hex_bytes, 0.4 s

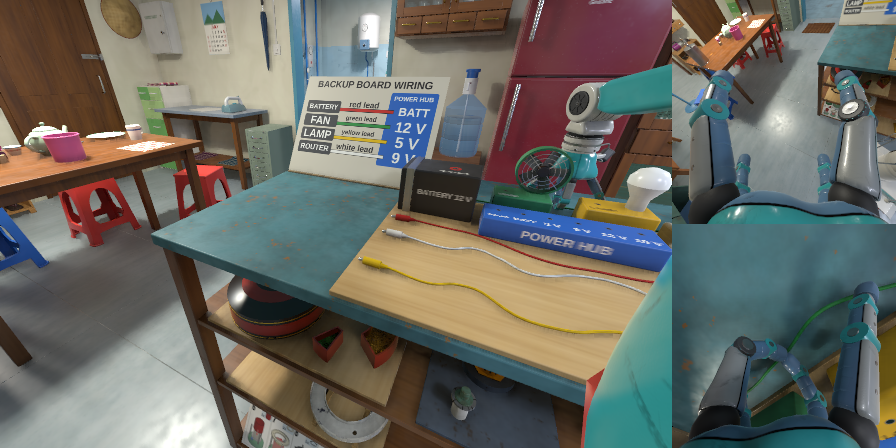R 488 259 568, 3 100 3, -46 4 -89, 0, tips 0 -5 113, 87 0 116, 0 6 113, -85 0 118. L -466 -158 -172, -15 50 85, 82 -42 39, 126, tips 0 73 123, 73 0 123, 0 -73 123, -73 0 123. Base. Head -44 28. Camera 271, 0 47 88, 100 0 0

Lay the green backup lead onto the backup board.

7FF7F773A800800800FF3800800800800800800800800800800800800800800800800800800000800800800800800800800800800800800800800800800800800
